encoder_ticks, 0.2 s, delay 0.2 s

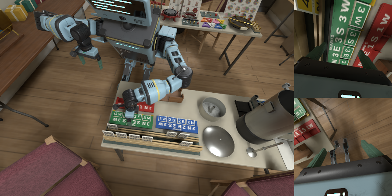R joints 149 39 -88 118 -64 96 -99, 409 -140 242, 0 0 -100, 0 -100 0, 110. L joints 129 33 -101 88 95 -82 -25, 578 182 61, 0 0 -100, -98 -19 0, 102. Torso joints 302. Base. Camera 923 343 833, -55 -12 -83, -30 95 6
3743,2487,1042,3387,1316,3139,918,110,3519,2424,897,3045,3130,1110,1763,102,302,0,0,2048

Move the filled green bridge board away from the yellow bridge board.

3753,2486,1052,3382,1324,3149,919,110,3497,2428,894,3045,3107,1134,1763,102,294,0,0,2048
